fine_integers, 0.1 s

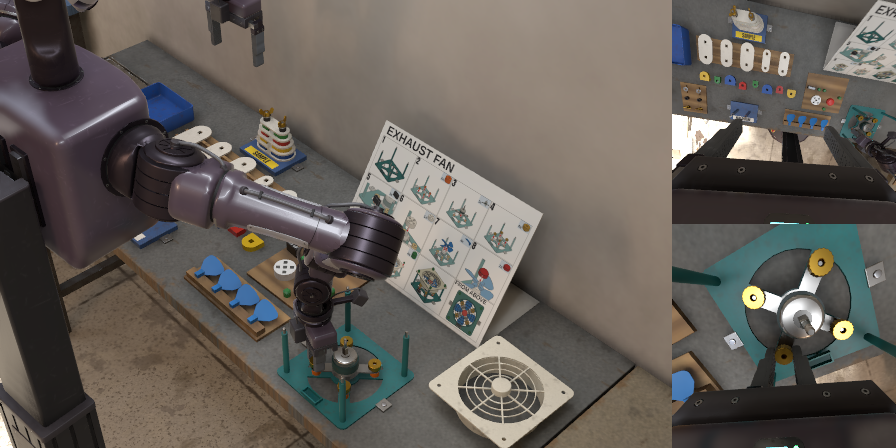R 302 -287 41, 0 1 -100, -43 -90 -1, 22. L 510 114 467, 0 0 -100, 0 -100 0, 110. Base. Camera -576 -1173 1452, 55 52 -65, 68 -73 -1
30191,-28674,4058,-30598,6861,-27,2227,51045,11432,46685,-31402,6,3,11000,0,0,0

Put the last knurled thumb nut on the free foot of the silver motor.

30075,-28721,3976,-30436,7526,-8,1051,51032,11437,46687,-31404,9,3,11000,-10,-6,3
